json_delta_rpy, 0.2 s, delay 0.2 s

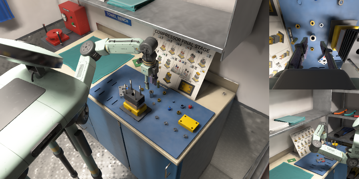R 580 -242 122, 0 0 -100, -97 26 0, 40. Base. Camera -163 -631 912, 59 40 -70, 48 -87 -9

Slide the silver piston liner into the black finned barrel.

{"arm": {"position": {"x": 0.0, "y": 0.1, "z": -0.6}}}
